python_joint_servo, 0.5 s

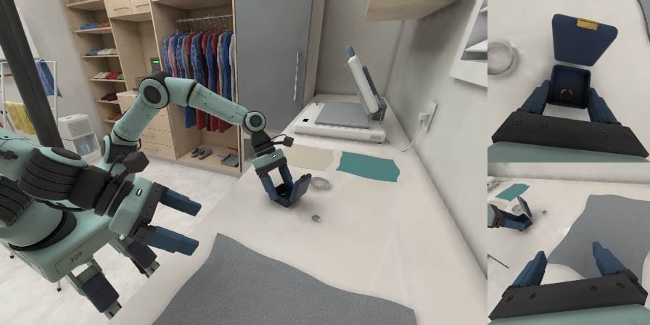R joints -18 8 -7 111 41 10 110, 468 -78 124, 69 44 -58, 54 -84 0, 88. L joints -25 36 -49 77 43 42 118, 555 240 25, 50 -21 -84, -38 -93 0, 70. Torso joints 274. Camera 692 -311 407, -39 80 -45, 91 42 -3
right.servo_j([-0.322, 0.131, -0.129, 1.940, 0.708, 0.171, 1.917])
right.gripper.move(0.088)
left.servo_j([-0.437, 0.625, -0.850, 1.340, 0.745, 0.741, 2.065])
left.gripper.move(0.070)
torso.move(0.274)

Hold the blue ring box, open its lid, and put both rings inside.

right.servo_j([-0.321, 0.131, -0.129, 1.940, 0.709, 0.172, 1.916])
left.servo_j([-0.467, 0.630, -0.895, 1.277, 0.711, 0.792, 2.158])
left.gripper.move(0.060)
